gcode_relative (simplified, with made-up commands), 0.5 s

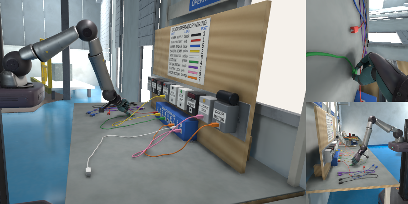R 628 157 14, 73 -2 -68, 2 100 0, 2, tips 15 34 124, 16 59 125, 7 44 67, -10 40 59, -21 40 53. Base. Camera 332 -1165 392, 31 93 -21, 95 -31 6

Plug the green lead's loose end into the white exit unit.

G91 G1 X-9.4 Y-0.7 Z32.2 A0.0 B0.0 C0.0 S0.0
M100 (middle) 0.1 1.2 -2.7
M100 (ring) -0.9 1.5 -1.2
M100 (little) -0.3 0.8 -1.8
